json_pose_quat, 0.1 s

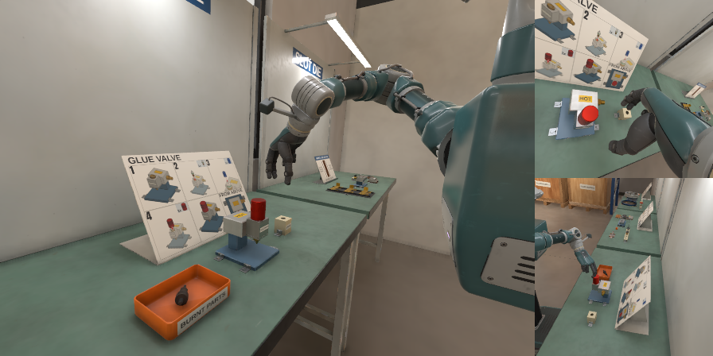R 461 -150 228, 0 0 -100, 84 -55 0, 72, tips 15 3 124, 24 90 125, 7 90 125, -10 40 66, -22 39 60. Base. Camera 157 412 339, 51 -84 -18, -85 -53 5
{"arm": {"position": [0.461, -0.150, 0.228], "rotation": [0.001, -0.880, -0.475, 0.000], "gripper": 0.072, "thumb": [0.015, 0.003, 0.124], "index": [0.024, 0.090, 0.125], "middle": [0.007, 0.090, 0.125], "ring": [-0.010, 0.040, 0.066], "little": [-0.022, 0.039, 0.060]}, "base": [0.000, 0.000, 0.000]}

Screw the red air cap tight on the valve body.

{"done": true}
